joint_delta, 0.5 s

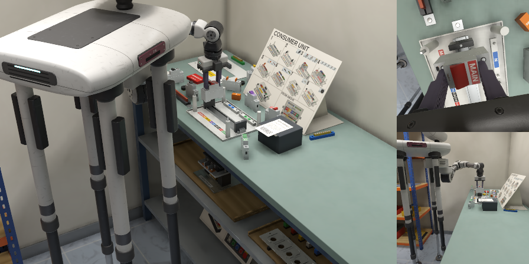R joints -54 110 81 130 72 87 -136, 589 -76 123, 4 7 -100, 86 -51 0, 44. Torso joints 612. Base. Camera -1208 -1036 1077, 75 43 -50, 48 -87 -3

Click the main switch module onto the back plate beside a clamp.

R515501525505521493485490 B500500500
